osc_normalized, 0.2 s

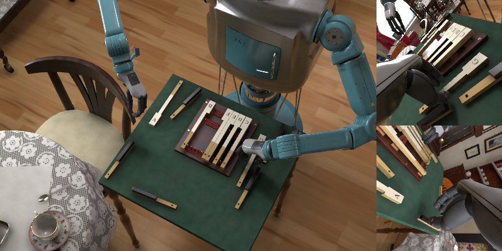R 481 -262 923, 40 -2 -91, 32 94 11, 22, tips 15 28 125, 21 65 126, 4 65 125. L 417 149 833, 6 -2 -100, -4 100 -2, 22, tips 15 -28 124, 21 -65 125, 4 -65 125. Base. Camera 1136 395 2406, -40 -27 -87, -50 87 -4

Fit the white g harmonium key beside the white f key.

[0.000, 0.000, 0.000, 0.000, 0.000, 0.000, 0.55, 0.000, 0.000, 0.000, 0.000, 0.000, 0.000, 0.000, 0.000, 0.000, 0.009, -0.004, -0.059, 0.014, 0.040, -0.004, 0.54, 0.000, 0.000, 0.000, 0.000, 0.000, 0.000, 0.000, 0.000, 0.000, 0.000, 0.000, 0.000]
